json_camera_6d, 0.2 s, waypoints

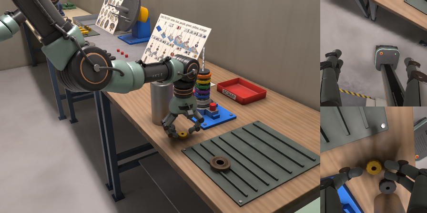R 75 92 947, 3 88 48, -97 15 -22, 40, tips 0 -29 129, 12 28 130, -12 27 130. L -434 -235 1233, 3 88 48, 76 29 -58, 126, tips 0 75 145, 12 -74 147, -12 -74 147. Base. Camera 550, -3 -88 -48
{"right": {"position": [0.075, 0.092, 0.947], "rotation": [0.259, 0.455, -0.852, -0.965, 0.146, -0.216], "gripper": 0.040, "thumb": [0.000, -0.029, 0.129], "index": [0.012, 0.028, 0.130], "middle": [-0.012, 0.027, 0.130]}, "left": {"position": [-0.434, -0.235, 1.233], "rotation": [0.645, -0.382, 0.662, 0.764, 0.288, -0.578], "gripper": 0.126, "thumb": [0.000, 0.075, 0.145], "index": [0.012, -0.074, 0.147], "middle": [-0.012, -0.074, 0.147]}, "base": [0.000, 0.000, 0.000]}

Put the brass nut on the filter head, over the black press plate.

{"right": {"position": [0.076, 0.102, 0.952], "rotation": [0.259, 0.454, -0.852, -0.965, 0.149, -0.215], "gripper": 0.040, "thumb": [0.000, -0.029, 0.129], "index": [0.012, 0.028, 0.130], "middle": [-0.012, 0.028, 0.130]}, "left": {"position": [-0.434, -0.235, 1.233], "rotation": [0.645, -0.383, 0.662, 0.764, 0.287, -0.578], "gripper": 0.126, "thumb": [0.000, 0.075, 0.145], "index": [0.012, -0.074, 0.147], "middle": [-0.012, -0.074, 0.147]}, "base": [0.000, 0.000, 0.000]}
